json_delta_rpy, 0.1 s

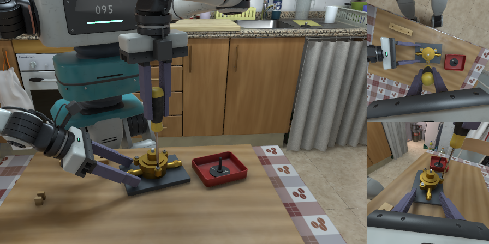R 415 -54 43, 13 79 -60, 99 -16 0, 76. L 466 0 214, 0 -1 -100, -4 100 -1, 28. Base. Camera 1007 -245 484, -77 45 -45, 50 87 0

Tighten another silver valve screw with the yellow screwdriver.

{"left": {"position": {"x": 0.0, "y": 0.0, "z": 4.0}, "rotation": {"roll": 0.4, "pitch": -0.1, "yaw": 3.0}, "grip": 0.00}}
